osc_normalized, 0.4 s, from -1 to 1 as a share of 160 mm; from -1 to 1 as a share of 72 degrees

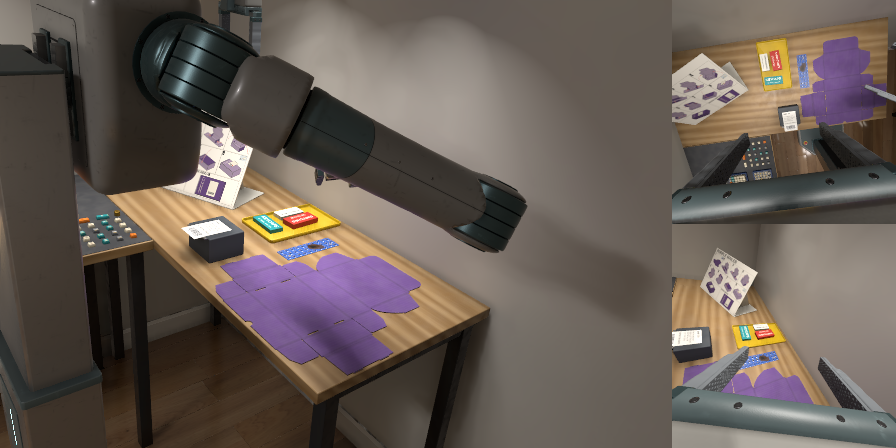R 592 39 308, 52 69 -50, 84 -52 17, 128. L 490 383 519, 0 0 -100, 0 -100 0, 128. Base. Camera -283 -891 766, 62 67 -42, 76 -64 10

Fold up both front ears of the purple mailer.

[-0.490, -0.446, -0.575, -0.062, 0.367, -0.289, -1.00, -0.001, -0.002, 0.001, 0.000, 0.000, 0.000, -1.00, 0.000, 0.000, 0.000]
